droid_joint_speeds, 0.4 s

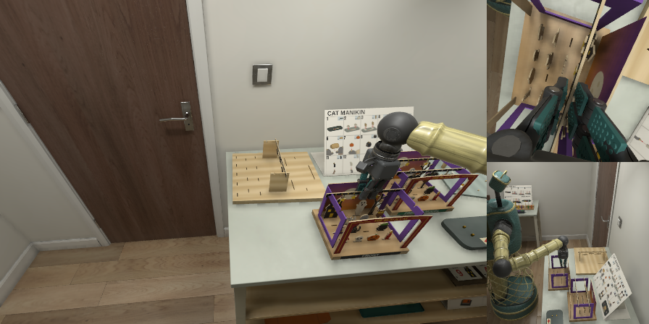R joints 134 84 48 122 -85 -90 -50, 555 -485 167, 0 0 -100, 100 -7 0, 13. Torso joints 612. Base. Camera 136 -15 673, 78 -13 -61, -16 -99 0

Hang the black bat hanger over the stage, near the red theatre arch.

[0.11, -0.02, 0.06, -0.03, 0.11, -0.14, 0.00, 0.88, 0.000, 0.000, 0.000, 0.000]
